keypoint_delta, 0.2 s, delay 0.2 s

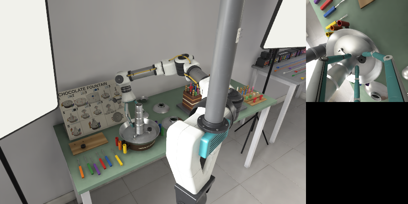R -106 804 1054, 22 92 -32, 33 24 91, 45, tips 0 -28 199, 28 11 199, -24 14 199. Base. Camera 907, 0 52 85, 100 -1 0

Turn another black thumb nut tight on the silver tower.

R512501512482509514519490485t500500500i494505500m500500500 B500500500
